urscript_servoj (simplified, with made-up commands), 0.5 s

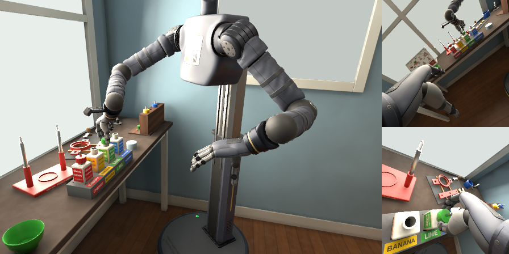R joints 57 20 -90 89 41 -113 148, 474 -143 934, -3 -2 -100, 20 -98 1, 34, tips 15 23 124, 24 71 125, 6 73 125, -10 43 56, -22 42 51. L joints -36 33 46 109 96 -81 -72, 291 431 1014, 18 -19 -96, -65 72 -26, 96, tips 15 12 123, 21 -106 124, 4 -106 125, -13 -107 122, -28 -104 102. Torso joints 873. Base. Camera 667 908 1362, -49 -81 -33, -86 51 4
right: servoj([0.9867, 0.3572, -1.5639, 1.5586, 0.7112, -1.9637, 2.5822])
right: rq_move(165)
right: set_thumb([0.015, 0.023, 0.124])
right: set_index([0.024, 0.071, 0.125])
right: set_middle([0.006, 0.073, 0.125])
right: set_ring([-0.010, 0.043, 0.056])
right: set_little([-0.022, 0.042, 0.051])
left: servoj([-0.6218, 0.5673, 0.8093, 1.9015, 1.6829, -1.4128, -1.2623])
left: rq_move(0)
left: set_thumb([0.015, 0.012, 0.123])
left: set_index([0.021, -0.106, 0.124])
left: set_middle([0.004, -0.106, 0.125])
left: set_ring([-0.013, -0.107, 0.122])
left: set_little([-0.028, -0.104, 0.102])
set_torso([0.873])
set_base([0.000, 0.000, 0.0000])

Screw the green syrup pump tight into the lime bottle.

right: servoj([1.1449, 0.6044, -1.8801, 1.9117, 0.3963, -1.4520, 1.9806])
right: rq_move(134)
right: set_thumb([0.015, 0.016, 0.124])
right: set_index([0.024, 0.076, 0.125])
right: set_middle([0.006, 0.077, 0.125])
right: set_ring([-0.010, 0.041, 0.061])
right: set_little([-0.021, 0.039, 0.057])
set_base([0.000, 0.000, 0.0003])
